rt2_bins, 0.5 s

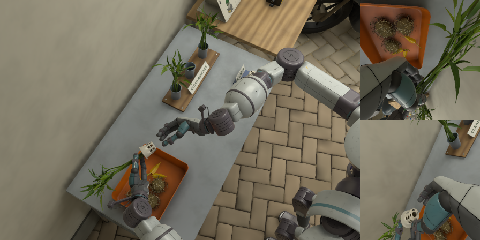R 788 250 269, 37 90 -21, 64 -41 -65, 54, tips 22 21 154, 30 95 155, 5 96 155. L 833 373 234, 62 -77 16, 3 22 97, 20, tips 22 -36 153, 34 -74 154, 9 -77 154. Base. Camera 426 688 1598, 24 -37 -90, -82 -57 2

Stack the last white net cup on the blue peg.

0 133 139 124 128 128 128 131 128 128 128 128 128 128 128 128 128 128 128 128 128 128 128 244 128 128 128 128 128 128 128 128 128 128 128 128
